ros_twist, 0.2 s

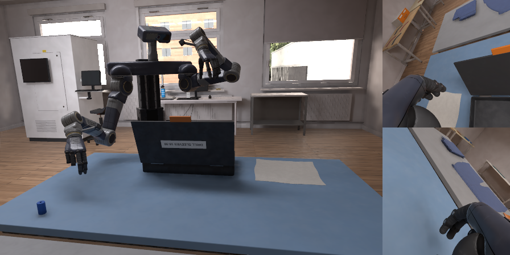R 519 -466 94, 18 -2 -98, 98 5 18, 33, tips 15 23 125, 24 71 125, 6 71 125, -10 41 66, -21 39 60. L 466 135 444, 0 0 -100, -100 0 0, 96, tips 15 12 123, 21 -106 124, 4 -106 125, -13 -107 122, -28 -104 102. Base. Camera 1601 -458 470, -89 40 -21, 41 91 -3

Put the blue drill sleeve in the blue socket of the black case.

right_twist: {linear: {x: 0.138, y: -0.175, z: -0.003}, angular: {x: 0.02, y: -0.09, z: -0.70}}
right_gripper: {position: 0.033}
right_thumb: {thumb_x: 0.000, thumb_y: 0.000, thumb_z: 0.000}
right_index: {index_x: 0.000, index_y: 0.000, index_z: 0.000}
right_middle: {middle_x: 0.000, middle_y: 0.000, middle_z: 0.000}
right_ring: {ring_x: 0.000, ring_y: 0.000, ring_z: 0.000}
right_little: {little_x: 0.000, little_y: 0.000, little_z: 0.000}
left_twist: {linear: {x: 0.000, y: 0.000, z: 0.000}, angular: {x: 0.00, y: 0.00, z: 0.00}}
left_gripper: {position: 0.096}
left_thumb: {thumb_x: 0.000, thumb_y: 0.000, thumb_z: 0.000}
left_index: {index_x: 0.000, index_y: 0.000, index_z: 0.000}
left_middle: {middle_x: 0.000, middle_y: 0.000, middle_z: 0.000}
left_ring: {ring_x: 0.000, ring_y: 0.000, ring_z: 0.000}
left_little: {little_x: 0.000, little_y: 0.000, little_z: 0.000}
cmd_vel: {linear: {x: 0.000, y: 0.000}, angular: {z: 0.00}}
